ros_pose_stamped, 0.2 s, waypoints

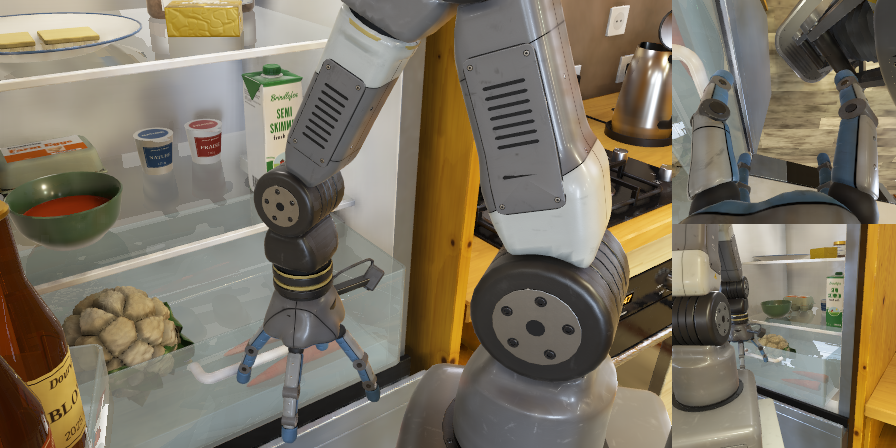R 242 -69 1000, -1 0 -100, 0 100 0, 126, tips 0 -73 123, 72 0 123, 0 72 123, -72 0 123. Camera 103 452 1477, 18 -87 -46, -98 -20 1
pose: {position: {x: 0.2423, y: -0.0692, z: 1.0000}, orientation: {x: 0.001, y: -1.000, z: 0.000, w: 0.007}}
gripper: {position: 0.1261}
thumb: {thumb_x: 0.0000, thumb_y: -0.0726, thumb_z: 0.1232}
index: {index_x: 0.0725, index_y: 0.0000, index_z: 0.1232}
middle: {middle_x: 0.0000, middle_y: 0.0724, middle_z: 0.1233}
ring: {ring_x: -0.0724, ring_y: 0.0000, ring_z: 0.1233}

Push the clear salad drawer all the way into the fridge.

pose: {position: {x: 0.2458, y: -0.0664, z: 0.9760}, orientation: {x: 0.000, y: -1.000, z: 0.000, w: 0.000}}
index: {index_x: 0.0723, index_y: 0.0000, index_z: 0.1233}
ring: {ring_x: -0.0723, ring_y: 0.0000, ring_z: 0.1233}
